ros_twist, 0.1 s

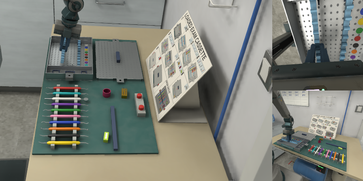R 435 221 49, -20 -5 -98, 98 -3 -20, 11. Base. Camera 492 -1229 949, 16 78 -61, 99 -12 10

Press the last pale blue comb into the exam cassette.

twist: {linear: {x: -0.003, y: 0.004, z: -0.033}, angular: {x: 0.13, y: 0.00, z: 0.00}}
gripper: {position: 0.000}
cmd_vel: {linear: {x: 0.000, y: 0.000}, angular: {z: 0.00}}
